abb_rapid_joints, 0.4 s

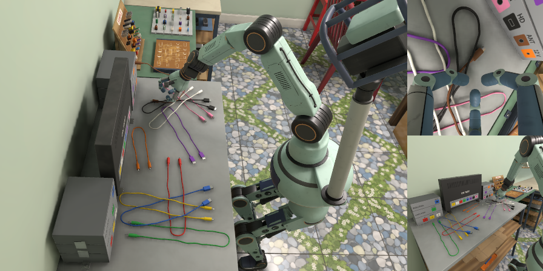R joints 36 28 104 61 18 -14, 502 -325 39, 51 -15 -85, 18 -95 27, 22, tips 0 -19 133, 17 10 132, -16 9 132. Torso joints 171. Base. Camera 481 931 1123, -9 -68 -73, -100 4 9
MoveAbsJ [35.9,27.8,103.5,61.3,17.8,-13.7], vmax, fine, tool0;
g_MoveTo 22.3;
Set_thumb [0.0,-19.2,132.9];
Set_index [16.8,9.6,132.3];
Set_middle [-16.4,9.4,132.4];
Set_torso [170.9];
Set_base [0.0,0.0,0.0];

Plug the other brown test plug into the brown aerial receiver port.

MoveAbsJ [32.5,32.2,99.0,60.5,16.6,-12.3], vmax, fine, tool0;
g_MoveTo 22.9;
Set_thumb [0.0,-19.6,132.9];
Set_index [17.3,9.9,132.3];
Set_middle [-16.7,9.6,132.6];
